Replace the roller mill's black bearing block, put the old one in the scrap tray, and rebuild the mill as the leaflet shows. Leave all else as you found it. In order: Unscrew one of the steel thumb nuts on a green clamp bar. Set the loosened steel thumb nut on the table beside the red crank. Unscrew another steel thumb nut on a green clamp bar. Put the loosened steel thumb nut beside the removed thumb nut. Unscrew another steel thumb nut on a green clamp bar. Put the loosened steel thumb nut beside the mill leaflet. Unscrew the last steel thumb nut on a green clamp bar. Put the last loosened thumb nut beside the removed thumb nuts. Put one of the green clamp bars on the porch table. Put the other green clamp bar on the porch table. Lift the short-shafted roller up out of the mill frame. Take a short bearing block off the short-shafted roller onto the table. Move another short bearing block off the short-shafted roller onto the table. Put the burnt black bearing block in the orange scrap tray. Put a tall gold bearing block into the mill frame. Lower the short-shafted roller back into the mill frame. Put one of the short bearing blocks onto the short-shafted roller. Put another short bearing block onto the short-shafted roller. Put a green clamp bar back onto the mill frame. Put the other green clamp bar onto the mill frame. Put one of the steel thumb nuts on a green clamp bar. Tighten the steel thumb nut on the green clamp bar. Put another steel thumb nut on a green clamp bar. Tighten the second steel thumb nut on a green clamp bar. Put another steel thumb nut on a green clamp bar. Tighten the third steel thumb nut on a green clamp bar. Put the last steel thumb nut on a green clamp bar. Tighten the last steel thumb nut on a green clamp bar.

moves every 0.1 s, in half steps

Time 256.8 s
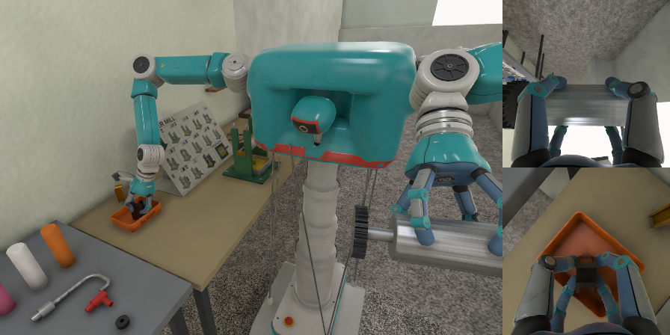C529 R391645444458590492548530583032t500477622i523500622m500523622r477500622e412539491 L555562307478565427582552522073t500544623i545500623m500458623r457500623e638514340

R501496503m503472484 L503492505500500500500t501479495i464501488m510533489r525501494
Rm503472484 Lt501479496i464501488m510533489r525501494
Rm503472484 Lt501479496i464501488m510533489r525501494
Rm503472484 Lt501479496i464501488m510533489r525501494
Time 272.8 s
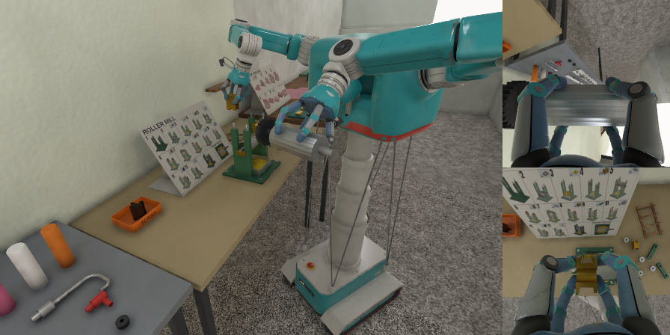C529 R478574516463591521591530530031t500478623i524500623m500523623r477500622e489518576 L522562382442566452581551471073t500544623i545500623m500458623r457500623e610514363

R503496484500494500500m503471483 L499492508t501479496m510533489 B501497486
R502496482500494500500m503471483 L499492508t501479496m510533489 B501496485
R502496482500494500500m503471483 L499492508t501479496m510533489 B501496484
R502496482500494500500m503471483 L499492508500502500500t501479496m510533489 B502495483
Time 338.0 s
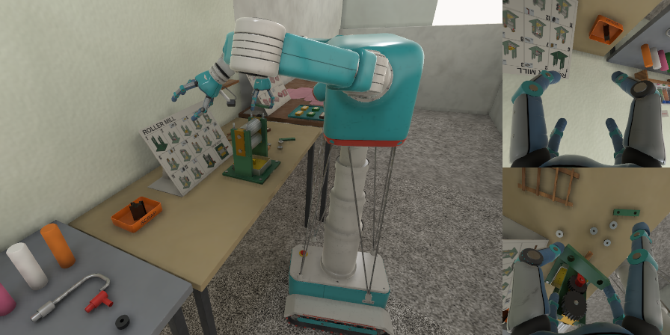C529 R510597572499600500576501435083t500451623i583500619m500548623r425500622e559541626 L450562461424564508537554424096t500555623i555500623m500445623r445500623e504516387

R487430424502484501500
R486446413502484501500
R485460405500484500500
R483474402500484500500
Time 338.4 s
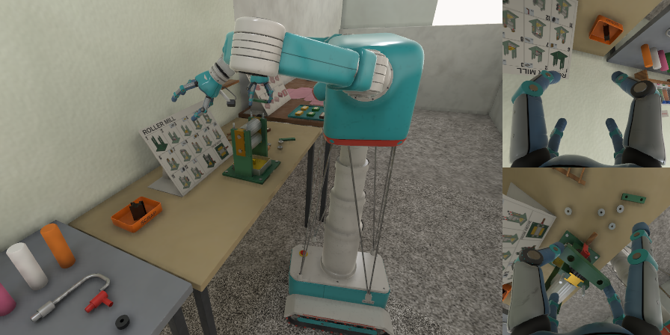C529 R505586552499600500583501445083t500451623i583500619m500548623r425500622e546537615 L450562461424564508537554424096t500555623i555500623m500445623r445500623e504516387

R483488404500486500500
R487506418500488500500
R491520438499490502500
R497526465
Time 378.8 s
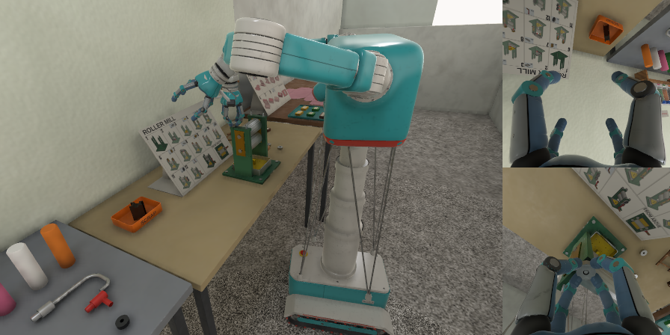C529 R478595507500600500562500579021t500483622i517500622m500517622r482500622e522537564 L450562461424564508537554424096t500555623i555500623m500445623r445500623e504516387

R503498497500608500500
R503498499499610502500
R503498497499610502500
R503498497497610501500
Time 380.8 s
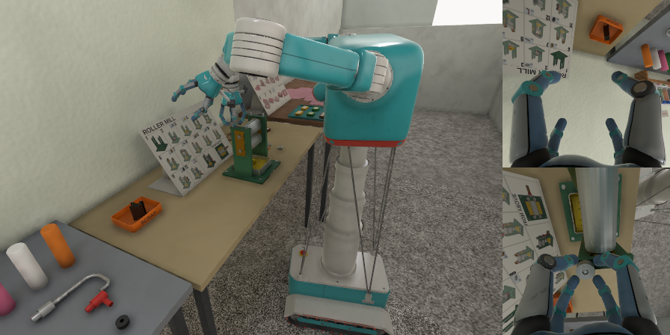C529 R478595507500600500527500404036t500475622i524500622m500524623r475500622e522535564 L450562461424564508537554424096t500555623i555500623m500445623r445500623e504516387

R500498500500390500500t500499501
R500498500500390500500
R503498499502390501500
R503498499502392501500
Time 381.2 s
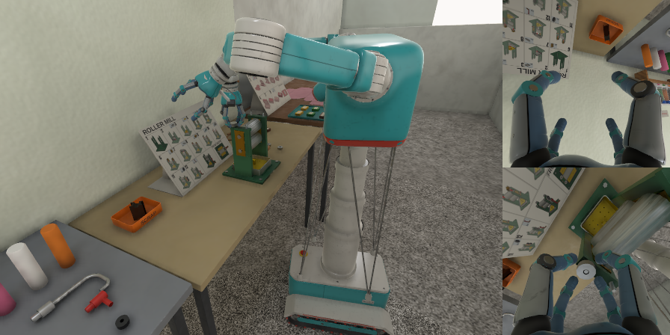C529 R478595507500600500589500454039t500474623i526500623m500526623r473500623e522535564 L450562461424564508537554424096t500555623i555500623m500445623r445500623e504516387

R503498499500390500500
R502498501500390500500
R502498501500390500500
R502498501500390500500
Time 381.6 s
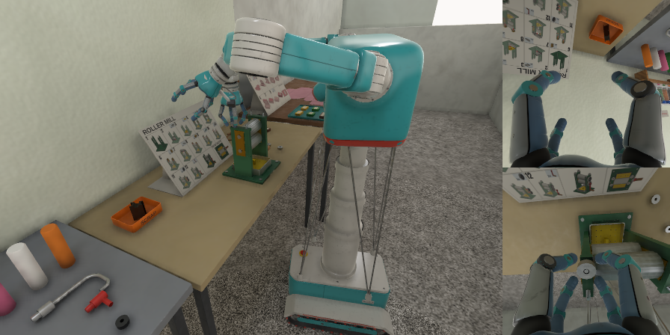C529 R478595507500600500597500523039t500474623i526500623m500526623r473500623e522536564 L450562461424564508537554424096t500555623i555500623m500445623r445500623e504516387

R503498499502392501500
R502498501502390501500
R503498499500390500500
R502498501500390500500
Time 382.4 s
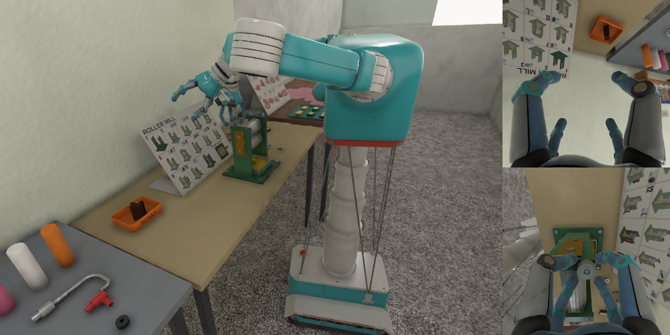C529 R478595507499600500472500596039t500474623i526500623m500526623r473500623e522537564 L450562461424564508537554424096t500555623i555500623m500445623r445500623e504516387

R503498499501392498500
R502498501500390500500
R502498501500390500500
R502498501500392500500
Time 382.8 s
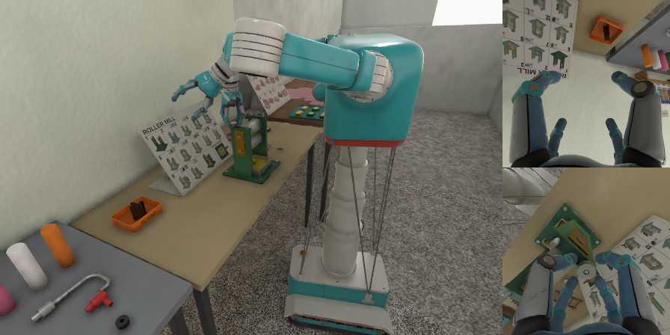C529 R478595507500600500407500537039t500474623i526500623m500526623r473500623e522537564 L450562461424564508537554424096t500555623i555500623m500445623r445500623e504516387

R503498499502390501500
R501498498502390501500t500503500i497500500m500497501r504500500
R503498499503390499500t500504499i494500498m500496499r506500498
R503498499501398498500t500504500i496500500m500498500r504500500
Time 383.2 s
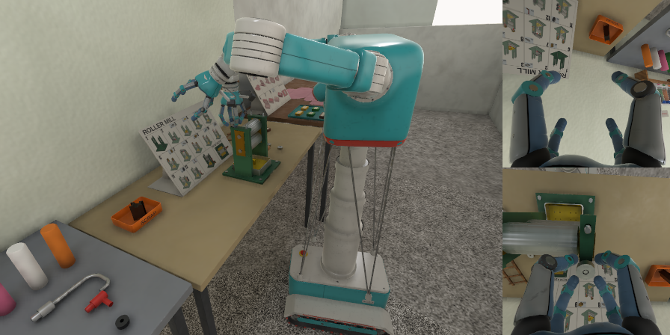C529 R478595507500600500409500458035t500476623i524500623m500525623r476500623e522537564 L450562461424564508537554424096t500555623i555500623m500445623r445500623e504516387

R502498501500434500500t500505500i495500500m500495500r505500500
R502500501500472500500
Rt500505500i495500500m500496500r505500500
Rt500501500m500495500
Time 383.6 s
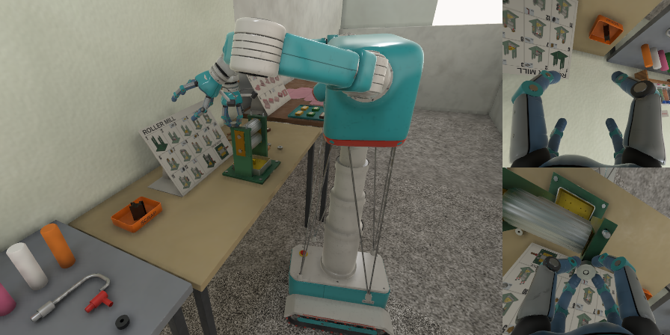C529 R478595507500600500426500433027t500480623i520500623m500521623r480500623e522538564 L450562461424564508537554424096t500555623i555500623m500445623r445500623e504516387

Rt500504498i495500498m500495498r506500498
Rt500507496i490500495m500490495r511500494
R503498499500508500500t500510495i487500493m500487493r515500492
R503498499499546502500i488500494m500488494r514500493
R503496499499586502500m500489495r513500494
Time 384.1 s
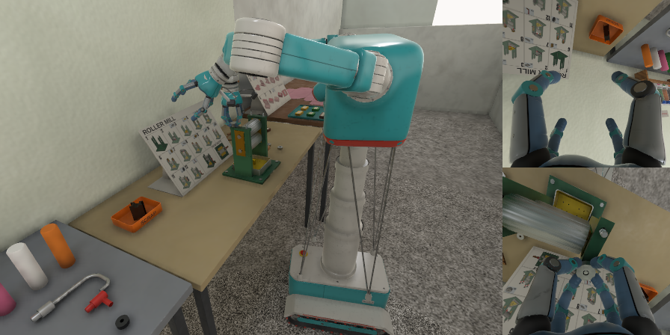C529 R478596507500600500422500438023t500482622i518500622m500518622r481500623e522538564 L450562461424564508537554424096t500555623i555500623m500445623r445500623e504516387

R503496499500604500500
R503496499498608499500
R503496499497610501500
R502496501499610502500
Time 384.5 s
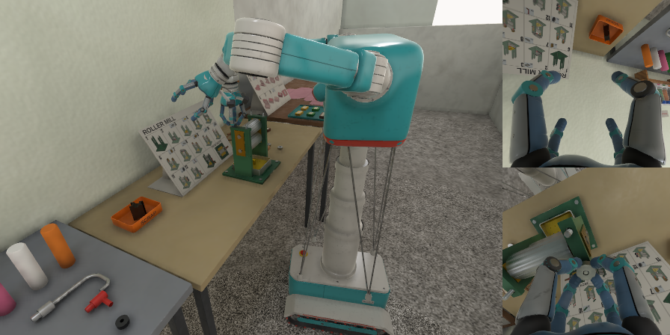C529 R478596507500600500402500519023t500482622i517500622m500519622r481500622e522537564 L450562461424564508537554424096t500555623i555500623m500445623r445500623e504516387

R503496499500610500500
R503496499500610500500e502504501
R503496499499610502500
R503498499499610502500i488500494m500488494r514500493
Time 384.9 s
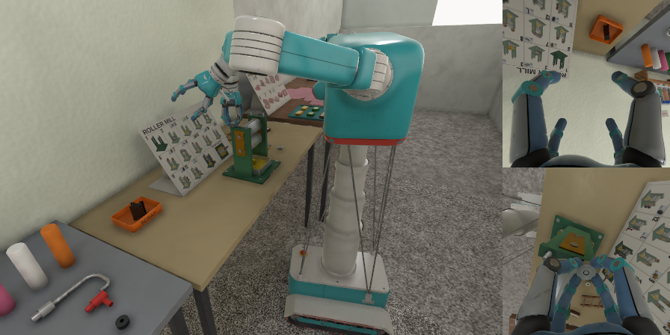C529 R478596507500600500446500584023t500483622i517500622m500519622r482500622e522537564 L450562461423564508537554424096t500555623i555500623m500445623r445500623e504515387

R504498499497610501500i489500495m500489495r513500494
R503496499497610501500t500508497
R503496499500610500500t500509496i487500494m500487494r514500494
R503496499500610500500t500507497i488500495m500489495r512500495
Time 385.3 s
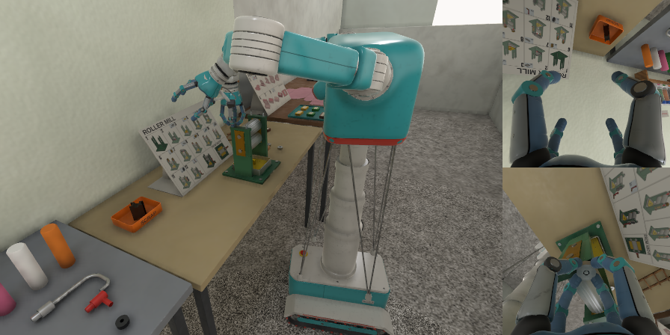C529 R478596507500600500525500597022t500483622i518500622m500518622r482500622e522537564 L450562461424564508537554424096t500555623i555500623m500445623r445500623e504515387

R503496499500610500500
R504496499499610502500t500508496i487500494m500488494r513500494
R504498499499610502500i488500494m500489495r512500494
R503498499497610501500i487500493m500488494
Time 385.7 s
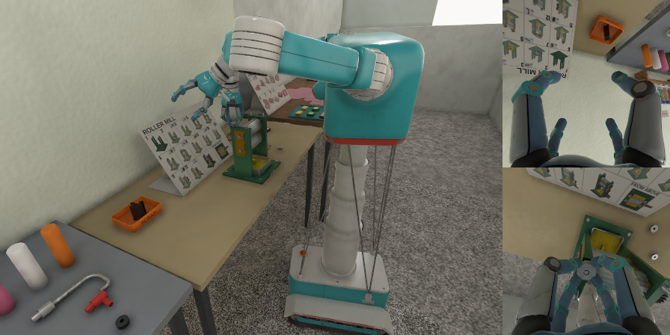C529 R478596507500600500587500549022t500483622i518500623m500518622r482500622e522537564 L450562461424564508537554424096t500555623i555500623m500445623r445500623e504515387

R503496499498610499500t500510495i485500492m500486493r514500493
R504496499500610500500t500511495i483500491m500484492r516500492
R503496499500610500500t500512494i482500491r517500491
R503496499500610500500
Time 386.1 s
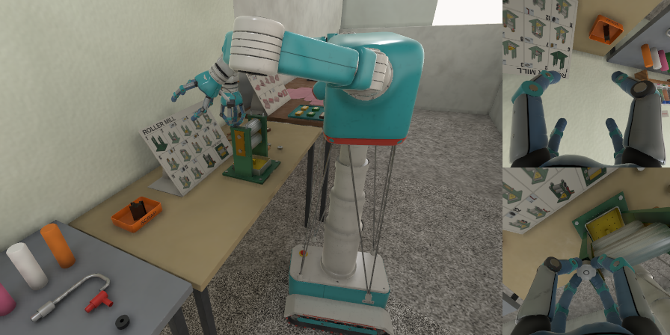C529 R478596507500600500595500470022t500483622i518500622m500518622r483500622e522536564 L450562461424564508537554424096t500555623i555500623m500445623r445500623e504515387

R503496499499610502500
R503498497499610502500t500510495i486500493m500487494r514500493
R503498499498608499500t500508496i487500494m500489495r512500494
R503496499498610499500t500510495i486500493m500487494r514500493
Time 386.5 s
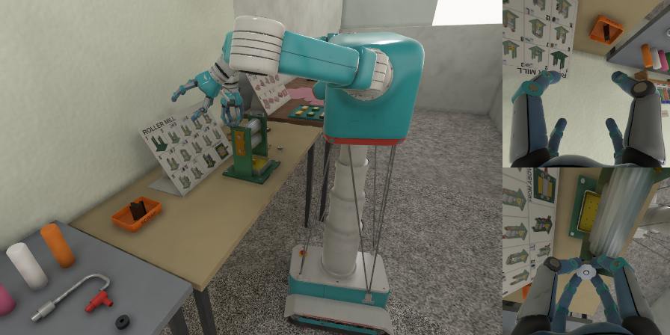C529 R478596507500600500543500410022t500483622i518500622m500518622r482500622e522536564 L450562461424564508537554424096t500555623i555500623m500445623r445500623e504515387

R503496497500610500500t500511495i484500492m500485493r516500492
R503498497499604502500t500507497i490500495m500491496r510500495
R503498499499564502500t500502499i496500499m500497499r504500499
R503496499500526500500t500499500i501500500m500501500r499500500
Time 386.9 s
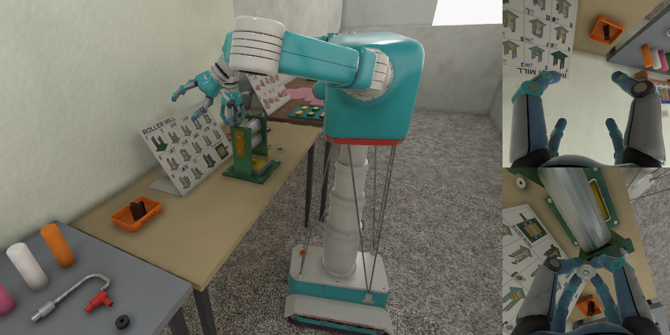C529 R478596507499600500477500403023t500482623i518500622m500518622r482500622e522535564 L450562461424564508537554424096t500555623i555500623m500445623r445500623e504515387

Rt500498500i502500500m500502500r498500500
R503498499500492500500t500497500i503500500m500503500r497500500
R503498499500452500500t500496500i504500500m500504500r496500500
R502498501500412500500t500494500i506500500m500505500r494500500
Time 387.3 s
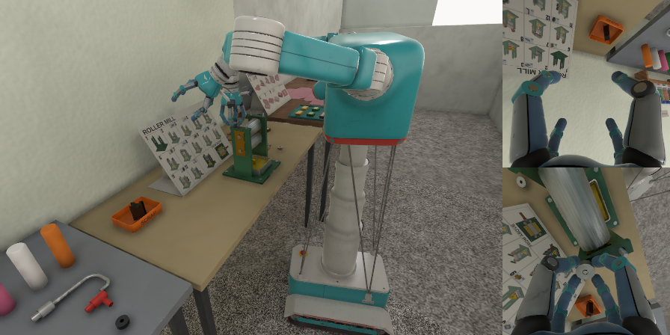C529 R478596507500600500489500401029t500478623i521500623m500521622r478500623e522535564 L450562461424564508537554424096t500555623i555500623m500445623r445500623e504515387

R502498501500396500500m500505500
R502498501500392500500i504500501m500504501
R502498501502390501500
R502498501502392501500
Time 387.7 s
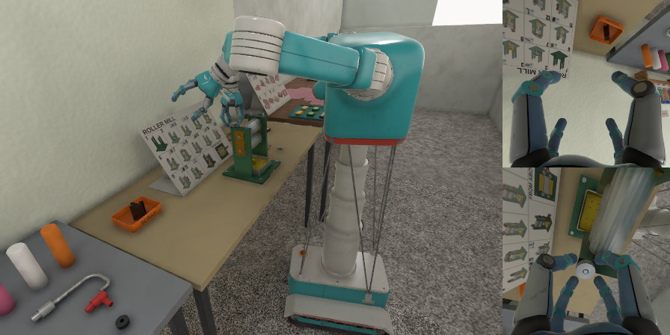C529 R478596507500600500563500423039t500474623i526500623m500526623r474500623e522535564 L450562461424564508537554424096t500555623i555500623m500445623r445500623e504515387

R503498499500392500500i501500500
R503500499501390498500
R500500500502392501500
R500498500502392501500
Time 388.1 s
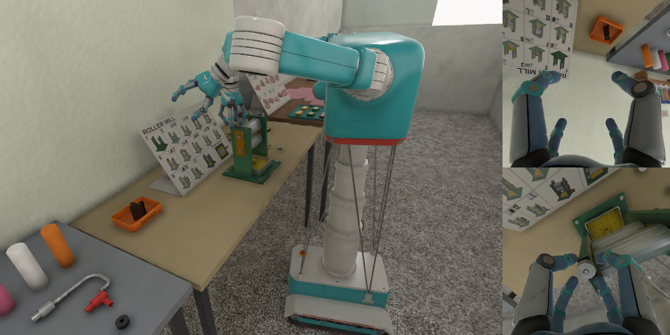C529 R478596507500600500600500492039t500474623i527500623m500526623r474500623e522536564 L450562461424564508537554424096t500555623i555500623m500445623r445500623e504515387

R502498501500390500500
R503498499500390500500
R502498501502392501500
R503498499502390501500
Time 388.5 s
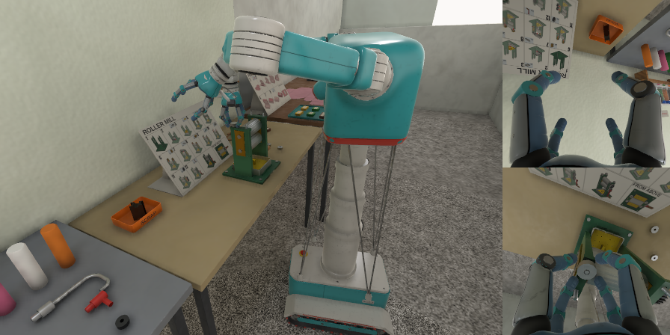C529 R478596507500600500575500567039t500474623i527500623m500526623r474500623e522536564 L450562461424564508537554424096t500555623i555500623m500445623r445500623e504515387

R503498499500390500500
R502498501500390500500
R502498501502392501500
R502498501502392501500
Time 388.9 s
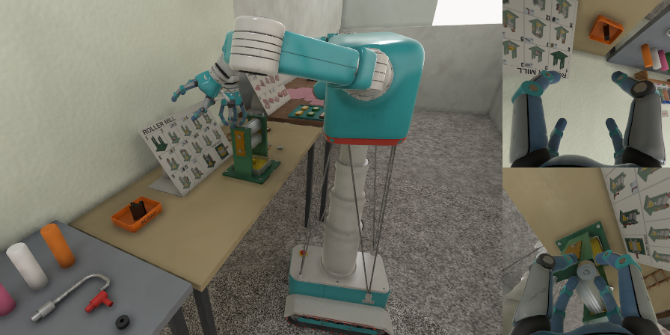C529 R478596507500600500503500600039t500474623i527500623m500526623r473500623e522536564 L450562461424564508537554424096t500555623i555500623m500445623r445500623e504515387

R503498499501390498500e500508500
R503498499501390498500
R503496499500390500500
R500494500500390500500
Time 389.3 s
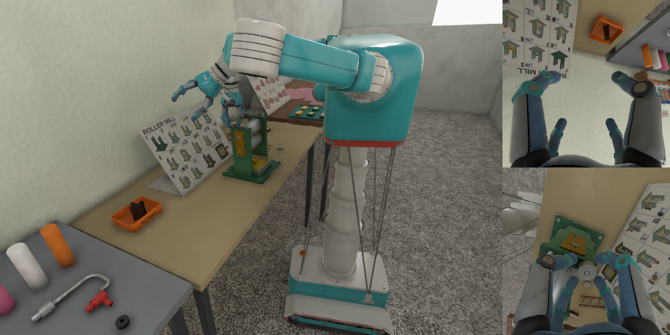C529 R478596507500600500437500577039t500474623i527500623m500526623r474500623e522537564 L450562461424564508537554424096t500555623i555500623m500445623r445500623e504516387

R502500501502392501500
R503500499502392501500
R503498499500390500500
R502498501500390500500t500503500i497500500m500497500r503500500
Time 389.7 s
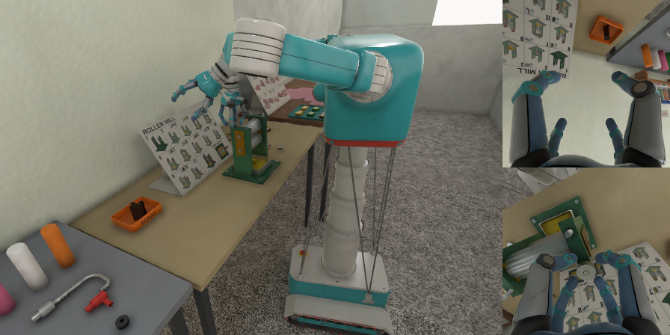C529 R478596507500600500400500498039t500474623i527500623m500526623r474500623e522538564 L450562461424564508537554424096t500555623i555500623m500445623r445500623e504516387

R502498501502392501500t500503499i495500498m500495498r505500499
R500498500502398501500t500503500i497500500m500497500r502500500
R501498498501432498500t500504500i496500500m500496500r504500500
R503498499501472498500i497500501m500497501
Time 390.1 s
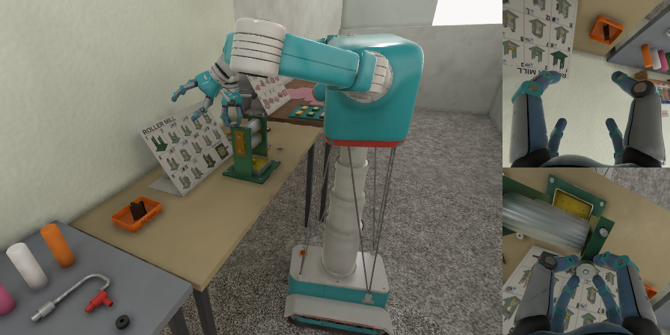C529 R478596507500600500424500435032t500477623i523500623m500523623r477500623e522538564 L450562461424564508537554424096t500555623i555500623m500445623r445500623e504516387

Rt500504500i496500500m500496500r504500500
Rt500504500i495500500m500495500r504500500
Rr504500500
Rt500503499i495500498m500495498r505500498
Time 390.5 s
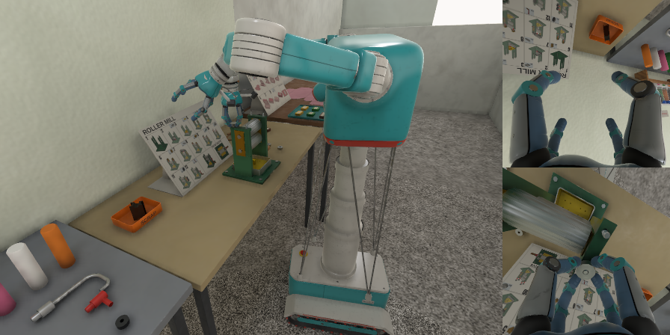C529 R478596507500600500426500433025t500481623i519500623m500519624r480500623e522538564 L450562461424564508537554424096t500555623i555500623m500445623r445500623e504516387

R502500501499506502500t500507497i490500495m500489495r511500495
R502500501499540502500t500512493i483500490m500482490r518500490
R502498501500576500500t500515491i480500488m500479487r522500487
R502498501500592500500t500514492i481500489m500479488r521500488
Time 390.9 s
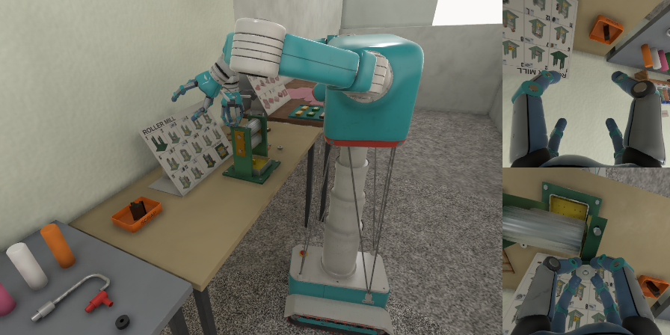C529 R478596507500600500410500457022t500482622i517500622m500518622r481500622e522538564 L450562461424564508537554424096t500555623i555500623m500445623r445500623e504516387

R502496501500594500500i480500489m500478488r522500488
R502496501497594501500t500513493i482500490m500480489r520500489
R503496499497594501500t500514493i480500489m500478488r521500489
R503496499500596500500t500515492i479500488m500477486r523500487
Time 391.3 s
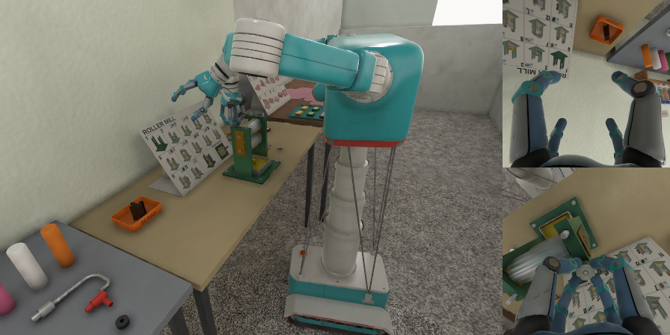C529 R478596507500600500403500525022t500482622i517500622m500518622r482500622e522537564 L450562461424564508537554424096t500555623i555500623m500445623r445500623e504516387

R503496499500596500500
R504496499499594502500
R504496499497594501500
R503496499498596499500t500516491i477500486m500476485r523500486
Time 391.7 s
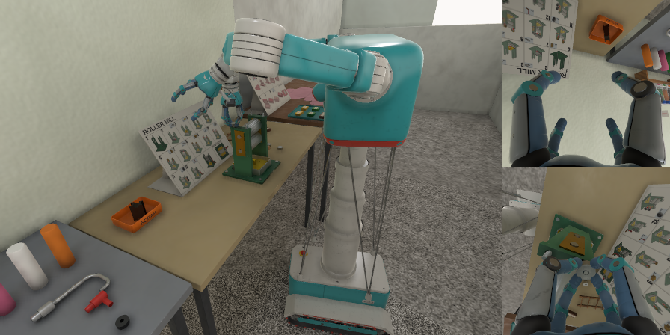C529 R478596507500600500442500582021t500483622i517500622m500517622r482500622e522537564 L450562461424564508537554424096t500555623i555500623m500445623r445500623e504516387

R503496499500592500500t500518490i475500484m500473483r526500484
R504496499500578500500t500519489i473500483m500472482r527500483e500502500
R504496499499564502500
R503496499499558502500
